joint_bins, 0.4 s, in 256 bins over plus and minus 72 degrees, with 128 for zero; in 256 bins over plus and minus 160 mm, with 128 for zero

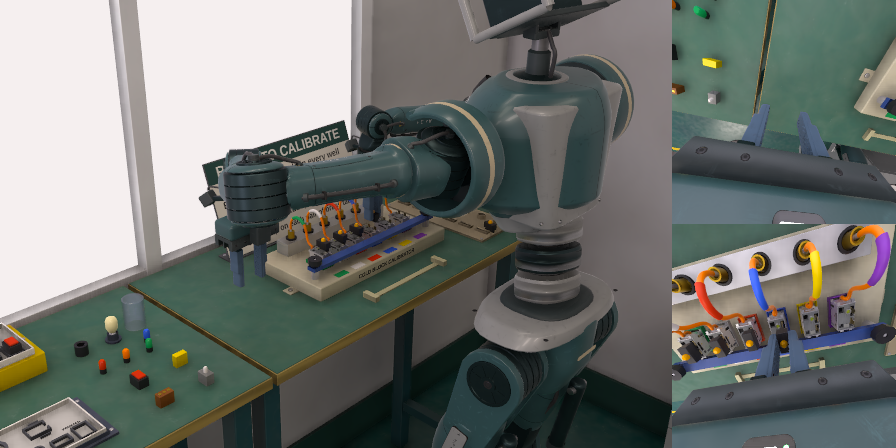R joints 69 23 -80 97 -109 94 -109, 437 -55 94, 0 0 -100, 1 -100 0, 14. L joints 110 78 -123 119 -93 76 -139, 365 358 126, 0 0 -100, 2 -100 0, 40. Torso joints 481. Base. Camera -692 1211 849, 64 -65 -42, -71 -70 0

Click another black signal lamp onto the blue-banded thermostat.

127 128 127 127 127 127 128 0 128 128 128 128 128 128 128 93 128 128 128 128
